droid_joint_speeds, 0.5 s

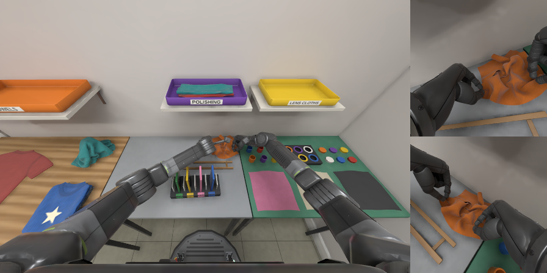R joints 40 29 -44 62 69 -44 -5, 576 -176 46, -8 34 -94, 95 32 3, 0, tips 15 39 124, 17 53 124, 7 45 67, -10 42 60, -22 41 54. L joints 46 2 -65 61 5 -58 79, 580 -39 48, 12 -20 -97, -98 -21 -7, 0, tips 16 -38 123, 17 -53 124, 6 -45 63, -10 -43 56, -22 -42 51. Torso joints 391. Base. Head 0 47. Camera 73 -2 702, 68 0 -73, 0 -100 0

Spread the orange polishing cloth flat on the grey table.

[-0.04, 0.13, 0.00, 0.46, -0.52, -0.05, 0.67, 1.00, 0.000, 0.000, 0.000, 0.000, 0.000, 0.000, 0.000, 0.000, 0.000, 0.000, 0.000, 0.000, 0.000, 0.000, 0.000, 0.07, 0.24, 0.00, 0.37, 0.19, -0.12, -0.18, 1.00, 0.000, 0.000, 0.000, 0.000, 0.000, 0.000, 0.000, 0.000, 0.000, 0.000, 0.000, 0.000, 0.000, 0.000, 0.000, 0.001, 0.000, 0.000, 0.000, 0.00, 0.00]
